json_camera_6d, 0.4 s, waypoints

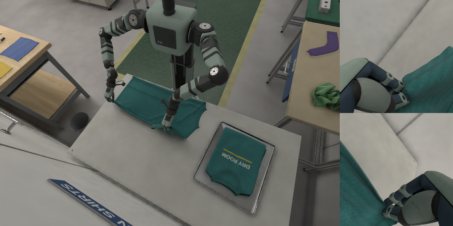R -438 -94 1212, 0 58 81, -44 73 -52, 0, tips 12 32 105, 18 45 106, 2 43 106, -10 39 102. L -25 92 1014, 0 58 82, 45 -73 51, 0, tips 12 -31 105, 18 -42 105, 4 -42 105, -11 -38 102. Base. Camera 1859, -8 -46 -89
{"right": {"position": [-0.438, -0.094, 1.212], "rotation": [0.896, 0.360, -0.260, -0.445, 0.728, -0.522], "gripper": 0.000, "thumb": [0.012, 0.032, 0.105], "index": [0.018, 0.045, 0.106], "middle": [0.002, 0.043, 0.106], "ring": [-0.010, 0.039, 0.102]}, "left": {"position": [-0.025, 0.092, 1.014], "rotation": [-0.894, -0.363, 0.261, 0.447, -0.732, 0.514], "gripper": 0.000, "thumb": [0.012, -0.031, 0.105], "index": [0.018, -0.042, 0.105], "middle": [0.004, -0.042, 0.105], "ring": [-0.011, -0.038, 0.102]}, "base": [0.000, 0.000, 0.000]}

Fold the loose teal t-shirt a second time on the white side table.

{"right": {"position": [-0.430, -0.114, 1.214], "rotation": [0.895, 0.361, -0.261, -0.445, 0.693, -0.567], "gripper": 0.000, "thumb": [0.018, 0.071, 0.082], "index": [0.015, 0.020, 0.093], "middle": [0.005, 0.030, 0.098], "ring": [-0.010, 0.039, 0.102]}, "left": {"position": [0.002, 0.035, 1.025], "rotation": [-0.893, -0.365, 0.262, 0.449, -0.700, 0.555], "gripper": 0.000, "thumb": [0.018, -0.069, 0.081], "index": [0.015, -0.019, 0.092], "middle": [0.004, -0.031, 0.099], "ring": [-0.011, -0.038, 0.102]}, "base": [0.000, 0.000, 0.000]}
